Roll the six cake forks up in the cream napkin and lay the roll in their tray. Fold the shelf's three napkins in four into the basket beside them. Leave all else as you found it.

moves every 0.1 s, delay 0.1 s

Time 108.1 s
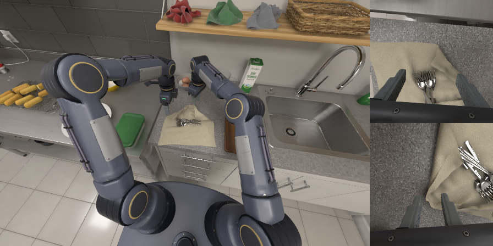C554 R518640393500600500439500421031e547575319 L481631373500600500519500598082e444543310 E511554

R508496487500518500504
R507497488500518500500
R506499490500517500500
R505499490500517500500
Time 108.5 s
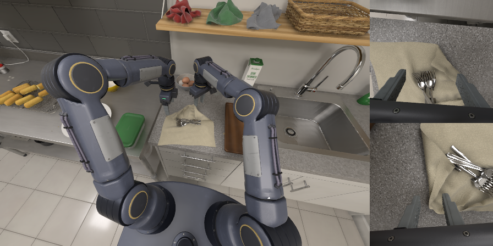C554 R522639388500600500420500440035e551567316 L481631373500600500519500598082e444543310 E511554

R504499490500517500503
R504499490500516500500e506494496
R505499490500517500500
R505499490500517500500
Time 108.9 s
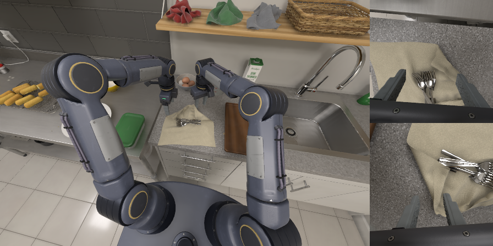C554 R523639384500600500408500461038e553563313 L481631373500600500519500598082e444543310 E511554

R503499490500516500504
R503499490500517500500
R503499490500517500500
R503499490500517500500
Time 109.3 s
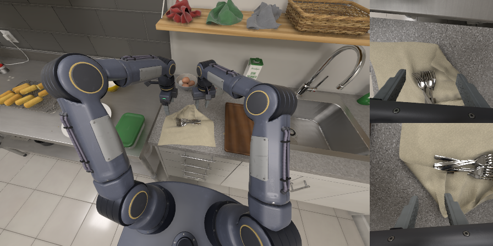C554 R525638380500600500401500486042e554559310 L481631373500600500519500598082e444543310 E511554

R502499491500515501500
R501500494500510501500
R500500498500504500503
R500499499
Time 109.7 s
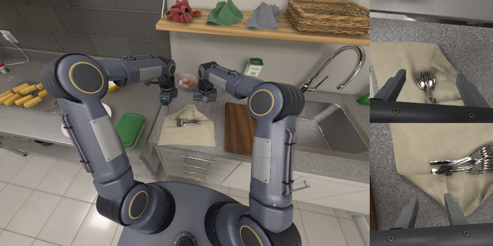C554 R526639377500600500400500507042e555557308 L481631373500600500519500598082e444543310 E511554

hold
hold
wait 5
R500499500
hold
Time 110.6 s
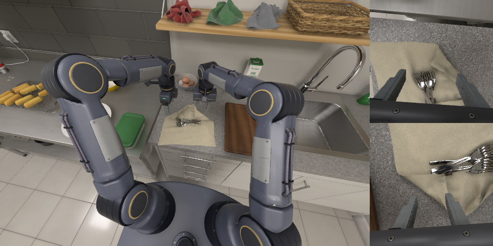C554 R526638377500600500400500507045e554557308 L481631373500600500519500598082e444543310 E511554

hold
hold
R496508497500496500500
R493517496500493500500
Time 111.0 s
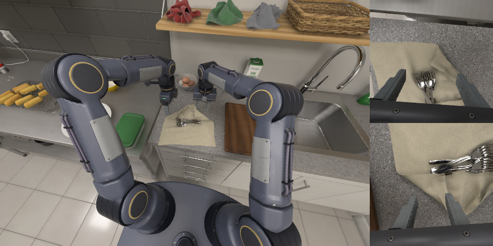C554 R525639378500600500400500507045e554557308 L481631373500600500519500598082e444543310 E511554

R492520496500492500500
R493517497500492500500
R494515497500492500500
R496514498500493500500
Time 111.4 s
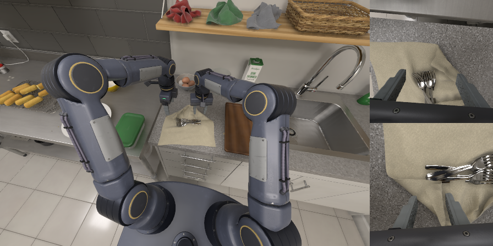C554 R522647377500600500400500495045e553559310 L481631373500600500519500598082e444543310 E511554

R499513498
R500511499
R501509499
R501508499
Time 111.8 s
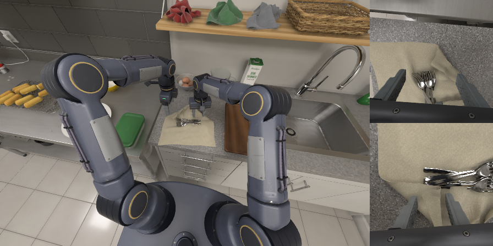C554 R521652376500600500401500490045e552561312 L481631373500600500519500598082e444543310 E511554

R501508499
R500506499
R501503499
hold
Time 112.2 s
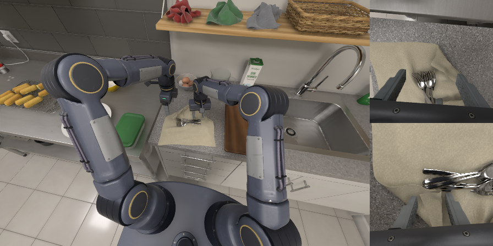C554 R521655376500600500400500490045e552563312 L481631373500600500519500598082e444543310 E511554

hold
hold
R500499499500499500497
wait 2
R500499498500500500497
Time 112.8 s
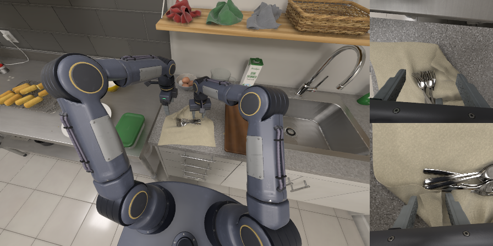C554 R521656376500600500401500489042e552563313 L481631373500600500519500598082e444543310 E511554

hold
hold
R501499499500500500497
hold
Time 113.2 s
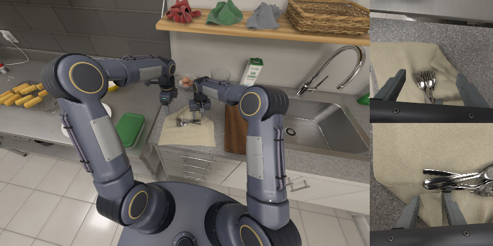C554 R521655376500600500401500489039e552563313 L481631373500600500519500598082e444543310 E511554

R501500499501500500497
R500500499
R500499499500500500497
hold
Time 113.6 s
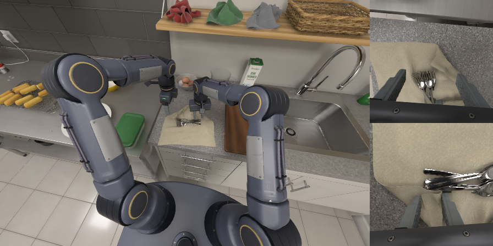C554 R521656376500600500401500489033e552563312 L481631373500600500519500598082e444543310 E511554

hold
hold
R501499499500500501497
hold
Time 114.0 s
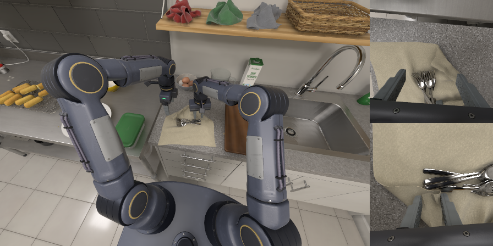C554 R521656376500600500401500489030e552563313 L481631373500600500519500598082e444543310 E511554

R500499499500500500497
hold
R500499499500500500497
hold
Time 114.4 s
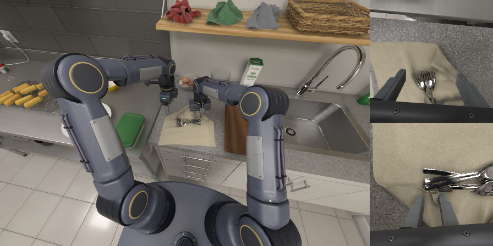C554 R521655376500600500401500489024e552563313 L481631373500600500519500598082e444543310 E511554

R501500499500500500497
hold
R500499498501500500497
hold
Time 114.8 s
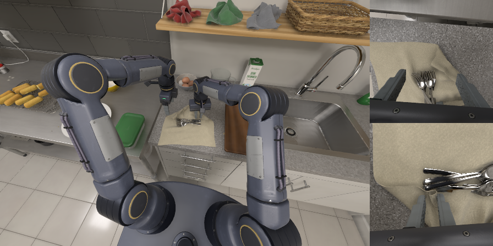C554 R521656376500600499401500489018e552563313 L481631373500600500519500598082e444543310 E511554

R501499499
hold
hold
R500499499500500500497
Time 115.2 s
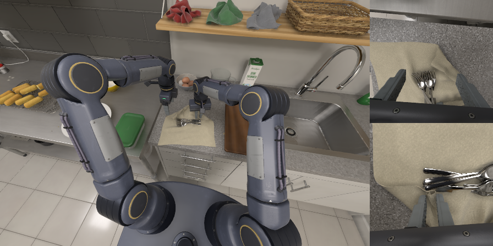C554 R521655376500600500401500489015e553563312 L481631373500600500519500598082e444543310 E511554

hold
R500499498500500500497
hold
R501500499500500500497
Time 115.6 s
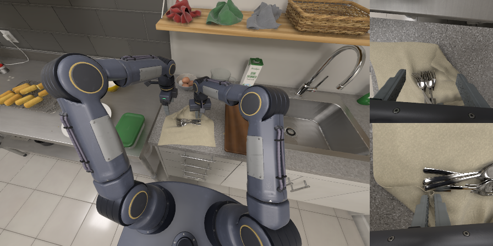C554 R521655376500600500401500489009e552563312 L481631373500600500519500598082e444543310 E511554

hold
R501499499500500500504
R500499499500500500497
hold
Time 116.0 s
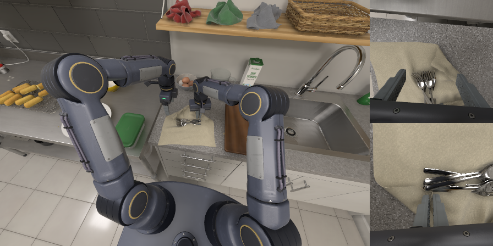C554 R521655376500600500401500489005e552563312 L481631373500600500519500598082e444543310 E511554

hold
R500499499500500500497
hold
R501500498500500500497
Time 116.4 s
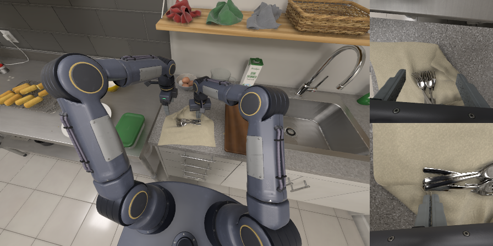C554 R521655376500600500401500489002e552563313 L481631373500600500519500598082e444543310 E511554

hold
hold
R501499499500500500507
hold
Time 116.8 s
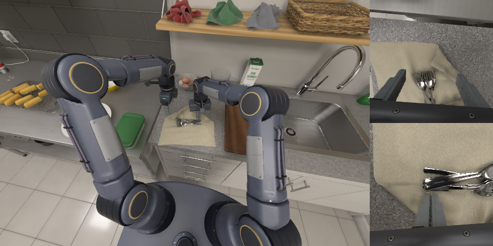C554 R521655376500600500401500489002e552563313 L481631373500600500519500598082e444543310 E511554

R500500499
hold
hold
hold
R502493500500495500500
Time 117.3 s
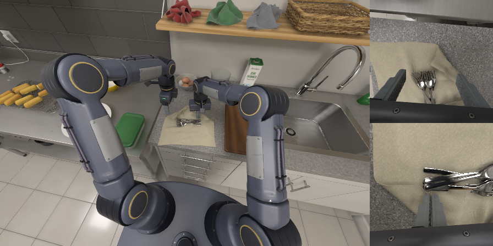C554 R521655376500600500401500489002e552563313 L481631373500600500519500598082e444543310 E511554

R504486501500489500500
R505484503500486500500
R505485503500486500500
R506488504500486500500
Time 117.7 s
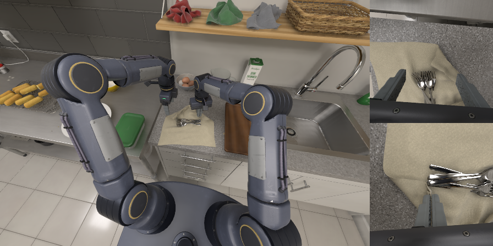C554 R522651377500600500403500476002e554562312 L481631373500600500519500598082e444543310 E511554

R507489504500485500500
R508491505500484500500
R508492505501484500500
R509493506501484500500
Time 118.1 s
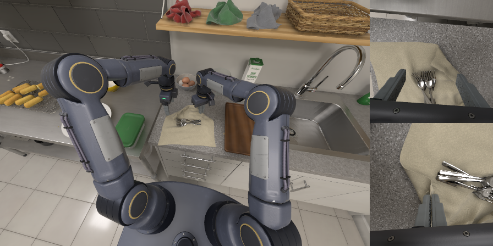C554 R525647379500600499410500456002e556562312 L481631373500600500519500598082e444543310 E511554

R510494507500484500500
R511495508500484500500
R511495508500484500500
R512496508500484500500
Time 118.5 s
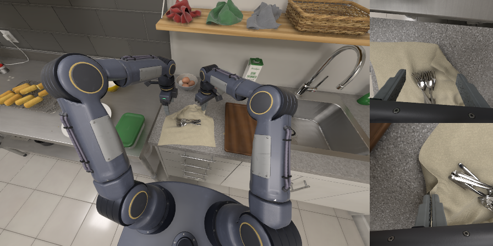C554 R529644383500600500423500436002e559564313 L481631373500600500519500598082e444543310 E511554

R512498508500484500500
R512501509500482500500
R512504510500481500500
R512508510500482500500
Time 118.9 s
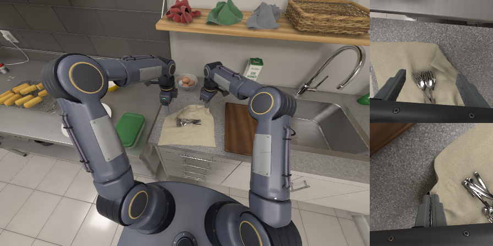C554 R534644387500600500442500419002e561567315 L481631373500600500519500598082e444543310 E511554

R513510510501482500500
R512511509501481500500
R510510508500482500500
R508510506500486500500
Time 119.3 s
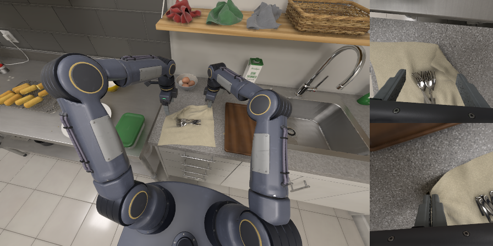C554 R539648391500600500466500406002e563573318 L481631373500600500519500598082e444543310 E511554

R506508504501491500500
R505508503501493500500
R505507502500494500500
R504507502500494500500
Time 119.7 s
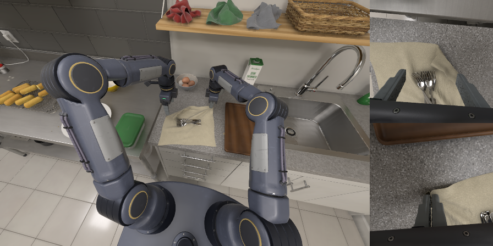C554 R542652394500600500482500402002e564577320 L481631373500600500519500598082e444543310 E511554

R503506501500494500500
hold
hold
hold
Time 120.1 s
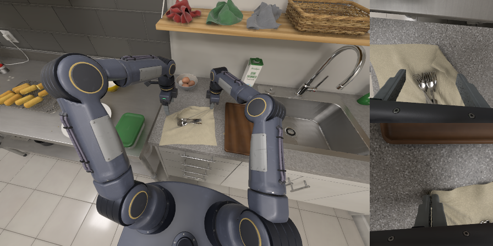C554 R543655395500600500489500401002e565579321 L481631373500600500519500598082e444543310 E511554

hold
L508505503500500500482
L516512506500500500464
L520516508
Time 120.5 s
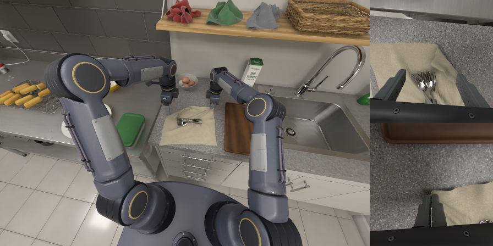C554 R543655395500600500489500401002e565579321 L483632374500600500519500598082e445543311 E511554

L518516507500500500460
L516515506500500500460
L516515505500500500460
L515515506501500500460
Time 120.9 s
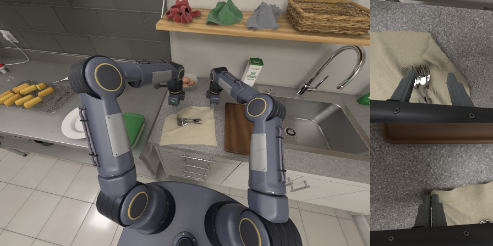C554 R543655395500600500489500401002e564579321 L491640378500600500519501598044e450547318 E511554

L514516505501500500471
L514517504
L514517505500500500492
L512517504
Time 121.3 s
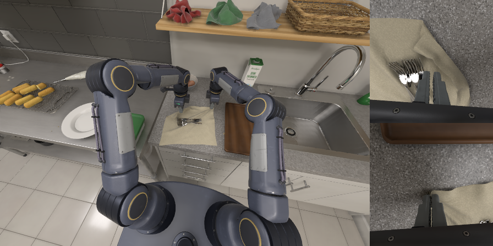C554 R543655395500600500489500401002e564579321 L497647380500600500519500598000e455552323 E511554

L508516502
L504514501
L501513500
L498510499
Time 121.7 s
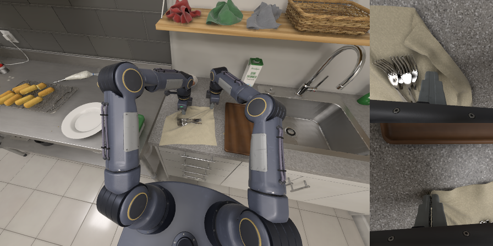C554 R543655395500600500489500401002e564579321 L500654382500600500519500598000e459556327 E511554

L496508499
L493504500
L490501501
L486499503
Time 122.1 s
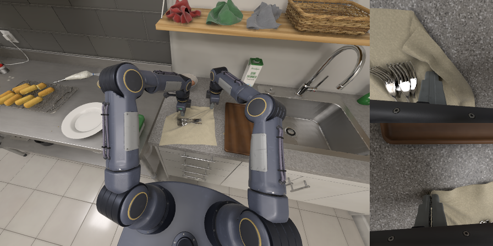C554 R543655395500600500489500401002e564579321 L498657382500600500519500598000e458557328 E511554

L482499504
L480500504
L481500504
L483499504
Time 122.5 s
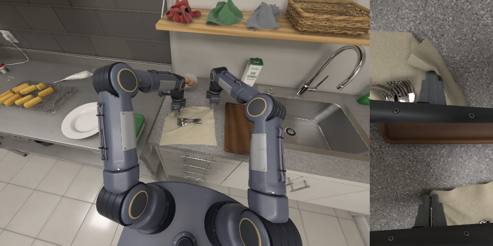C554 R543655395500600500489500401002e565579321 L490657384500600500519500598000e454557328 E511554

L484499506
L486499507
L487499509
L486499510
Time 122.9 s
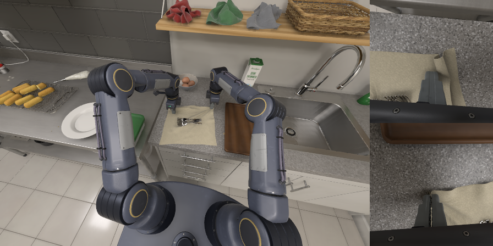C554 R543655395500600500489500401002e565579321 L484657387500600500519500598000e451557328 E511554

L486499510
L485499512
L485499514
L484500516
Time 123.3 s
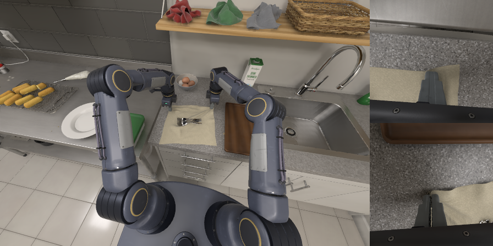C554 R543655395500600500489500401002e565579321 L477657392500600500519500598000e448560329 E511554

L485499516
L488499513
L492498509500500500510
L497493504501500500509
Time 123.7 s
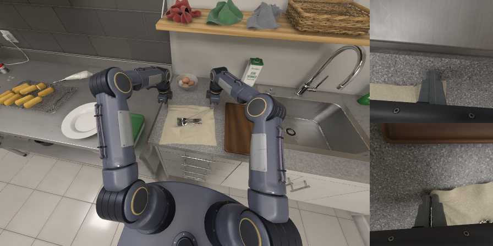C554 R543655395500600500489500401002e565579321 L472657399500600500519500598000e447564332 E511554

L500488500501500500515
L502482497
L502478496500500500512
L503477496
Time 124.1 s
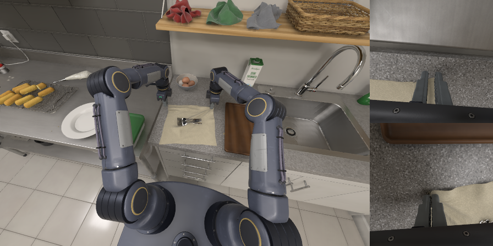C554 R543655395500600500489500401002e565579321 L471651399500600500519500598014e446562331 E511554

L503478495500500500515
L504482492500498500500
L506485489500497500514
L509486484500496500500
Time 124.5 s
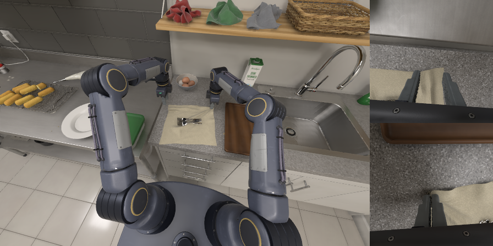C554 R543655395500600500489500401002e565579321 L473643397500600500517500598043e446558328 E511554

L512487480500496500514
L514488475500496500500
L516490472500496500514
L518491467500495500500
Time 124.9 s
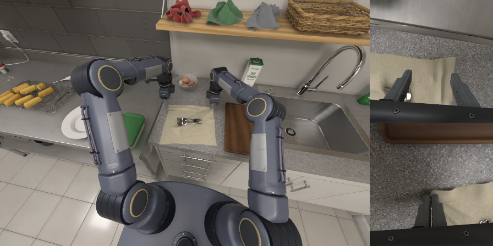C554 R543655395500600500489500401002e565579321 L478638388500600500512500599070e446552322 E511554

L518492468500496500500
L511495479
L504498491499499500500
hold
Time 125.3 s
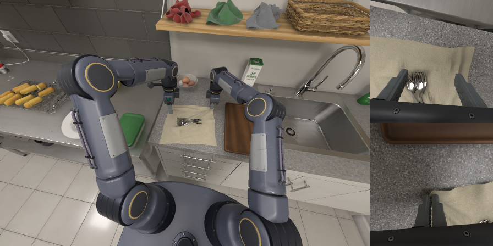C554 R543655395500600500489500401002e564579321 L483636378500600501507499600077e447546316 E511554

hold
L510505493500501500500
L520510487500501500497
L525513484500501500500
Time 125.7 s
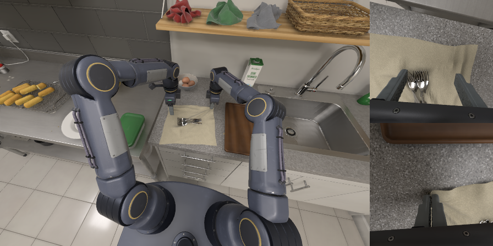C554 R543655395500600500489500401002e565579321 L486638376500600500507500600077e448546316 E511554

L524512485500501500500
L520512487
L518513488500502500500
L513512491
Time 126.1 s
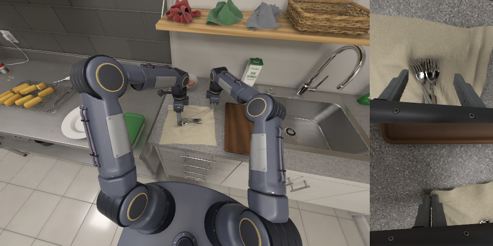C554 R543655395500600500489500401002e564579321 L495643371500600500509500600074e452546317 E511554

L510512493
L507512495
L505511496500500500497
L504510497
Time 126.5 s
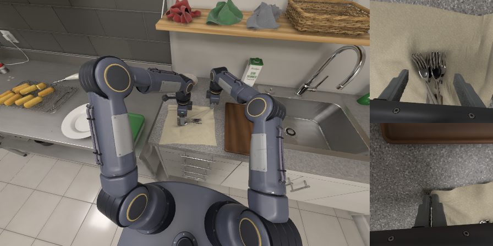C554 R543655395500600500489500401002e564579321 L499649368500600500510500600074e455548318 E511554

L504511497
L503511497
L502511498
L502510498
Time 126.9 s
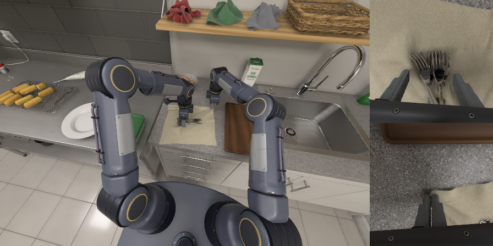C554 R543655395500600500489500401002e564579321 L501653368500600500510500599071e457549320 E511554

L501509499
L500505499
hold
hold
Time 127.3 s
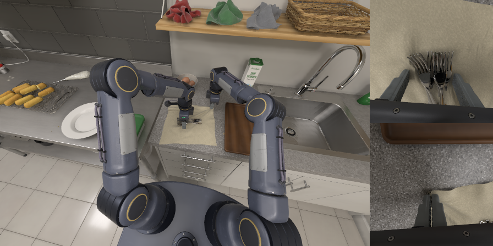C554 R543655395500600500489500401002e564579321 L501657367500600500510500600071e458551322 E511554

hold
L501499500501501500492
L501499502
L500499503500500500500
L500500503
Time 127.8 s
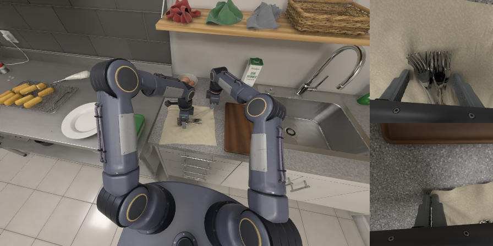C554 R543655395500600500489500401002e564579321 L501657368500600500511500599071e458551322 E511554

L500500502
L500499502500500500493
L500499503
L501499503500500500493
